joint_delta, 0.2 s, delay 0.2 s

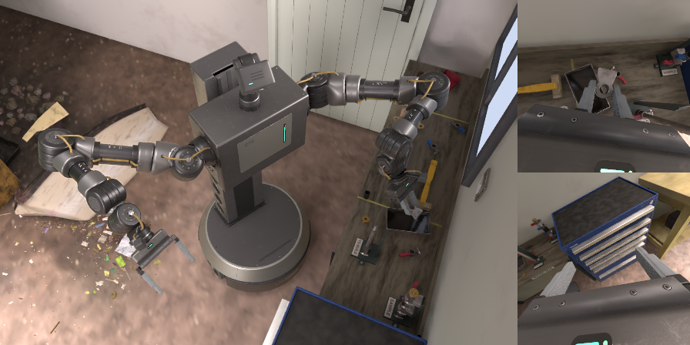R joints 62 129 -51 144 -27 5 -62, 353 -466 335, 83 20 -53, 20 -98 -5, 110. L joints 106 45 -104 129 -83 -29 5, 545 310 164, 59 11 -80, 19 -98 1, 28. Torso joints 598. Base. Camera 891 -504 1560, -46 29 -84, 57 82 -4

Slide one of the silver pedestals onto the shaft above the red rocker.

R501501500500500502500500 L670249359456535655790494 T499
